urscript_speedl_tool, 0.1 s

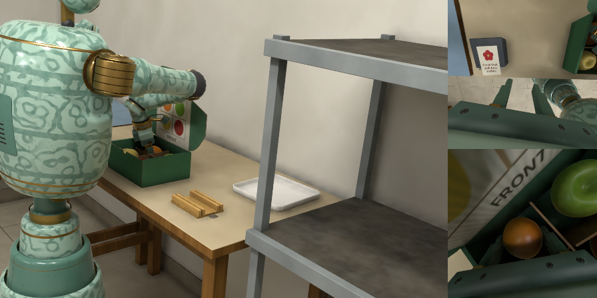R -215 629 1854, 27 94 23, 21 17 -96, 72. L -483 425 1974, 1 100 1, 48 0 -88, 41. Base. Camera 1472, 2 30 95, 100 -8 0

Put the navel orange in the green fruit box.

speedl(in_tool([-0.004, -0.002, -0.001, 0.00, 0.00, 0.00]), a=5) # right
rq_move(52) # right
speedl(in_tool([0.000, 0.000, 0.000, 0.00, 0.00, 0.00]), a=5) # left
rq_move(160) # left
set_base([0.000, 0.000, 0.00])
